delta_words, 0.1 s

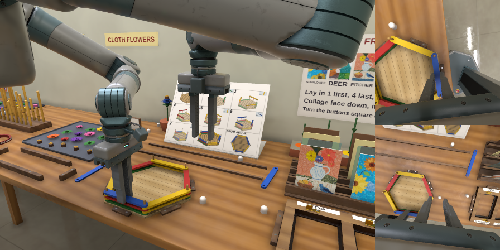R 40 248 647, 0 100 0, 89 0 -46, 36. L -176 397 576, 0 100 0, -46 0 -89, 17. Base. Camera 440, 0 32 95, 100 1 0

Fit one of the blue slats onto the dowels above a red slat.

R right 0 L down 1 tipaway 0 open 11 B500500500
